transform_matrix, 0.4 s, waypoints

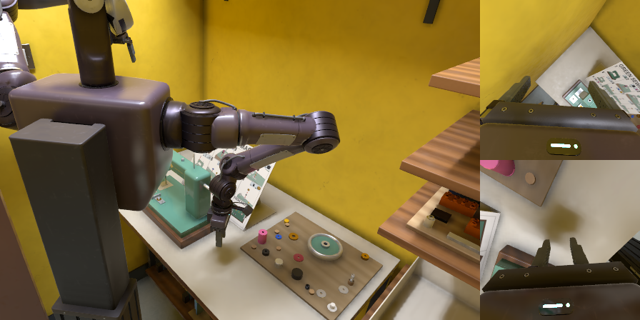R 205 -263 66, 0 0 -100, -100 9 0, 37. L 601 213 554, 38 -1 -92, -1 -100 1, 110. Base. Camera -601 -372 822, 87 7 -48, 11 -99 6
right matrix: -0.085 -0.996 0.001 0.205 -0.996 0.085 0.003 -0.263 -0.003 -0.001 -1.000 0.066; gripper: 0.037
left matrix: 0.924 -0.006 0.382 0.601 -0.002 -1.000 -0.010 0.213 0.382 0.008 -0.924 0.554; gripper: 0.110
base: 0.000 0.000 0.000

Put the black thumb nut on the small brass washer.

right matrix: -0.370 -0.929 0.000 0.218 -0.929 0.370 -0.004 -0.412 0.004 -0.002 -1.000 0.068
left matrix: 0.924 -0.005 0.382 0.601 -0.002 -1.000 -0.009 0.213 0.382 0.008 -0.924 0.554
